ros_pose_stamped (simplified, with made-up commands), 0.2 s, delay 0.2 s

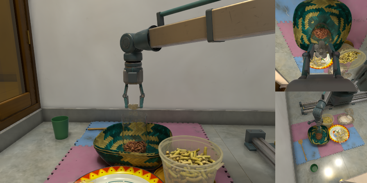R 561 620 222, 0 0 -100, 1 -100 0, 42. Camera -208 555 450, 97 6 -23, 6 -100 -1
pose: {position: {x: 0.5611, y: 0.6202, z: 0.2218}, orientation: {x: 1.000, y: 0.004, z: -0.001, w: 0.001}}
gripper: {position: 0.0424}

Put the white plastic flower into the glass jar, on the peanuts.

pose: {position: {x: 0.5619, y: 0.6198, z: 0.1577}, orientation: {x: 1.000, y: 0.004, z: -0.001, w: 0.001}}
gripper: {position: 0.0401}
